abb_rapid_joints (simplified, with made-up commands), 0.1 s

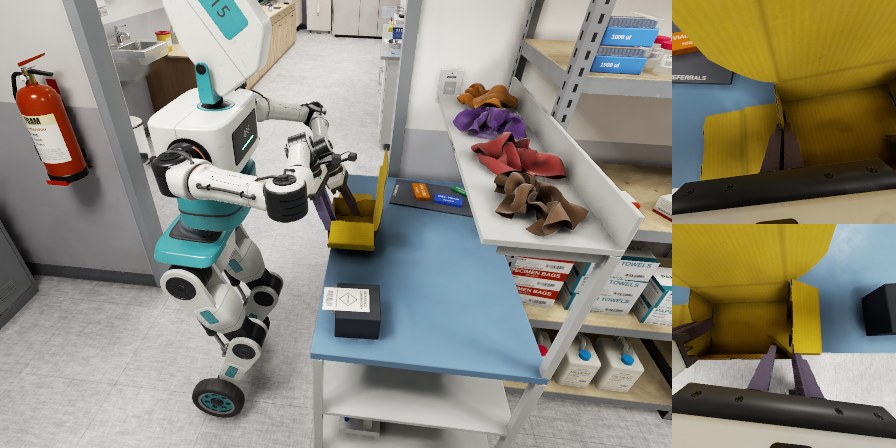R joints 95 23 -93 123 -106 91 -73, 398 -48 923, 34 -2 -94, -12 -99 -2, 29. L joints 66 46 -84 125 -138 82 -98, 467 145 841, 50 -5 -87, 1 -100 7, 3. Torso joints 336. Base. Camera 521 -1021 1621, -9 81 -58, 99 12 2
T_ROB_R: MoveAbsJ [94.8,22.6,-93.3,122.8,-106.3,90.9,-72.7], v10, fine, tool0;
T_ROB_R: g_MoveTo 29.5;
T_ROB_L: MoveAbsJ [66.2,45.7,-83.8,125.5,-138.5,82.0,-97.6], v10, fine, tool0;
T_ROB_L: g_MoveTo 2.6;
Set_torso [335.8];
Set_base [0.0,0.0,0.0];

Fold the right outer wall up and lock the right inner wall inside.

T_ROB_R: MoveAbsJ [95.2,23.1,-92.6,122.5,-103.5,90.7,-77.1], v40, fine, tool0;
T_ROB_R: g_MoveTo 23.8;
T_ROB_L: MoveAbsJ [66.5,43.6,-85.4,123.8,-140.1,85.0,-97.6], v100, fine, tool0;
T_ROB_L: g_MoveTo 0.0;
Set_base [0.1,0.0,0.0];
